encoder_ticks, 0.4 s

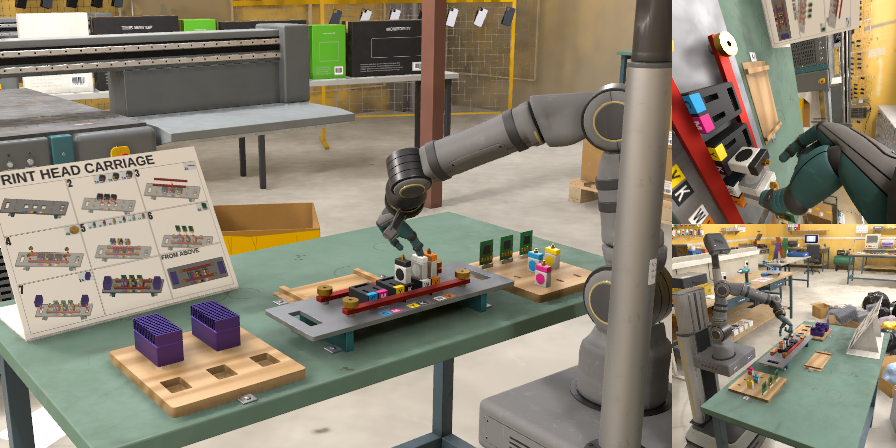R joints -5 1 32 113 -54 60 49, 437 113 950, 2 -55 -84, 100 4 -1, 25, tips 11 13 104, 12 64 106, 6 37 55. Torso joints 430. Base. Camera -693 1029 1390, 80 -54 -26, -56 -83 -1
1988,2058,2406,3339,1431,2732,2605,25,11,13,104,12,64,106,6,37,55,430,0,0,2048

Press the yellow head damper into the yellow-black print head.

2049,1815,2200,3533,1641,2506,2336,29,12,10,104,12,67,105,6,36,62,430,0,0,2048
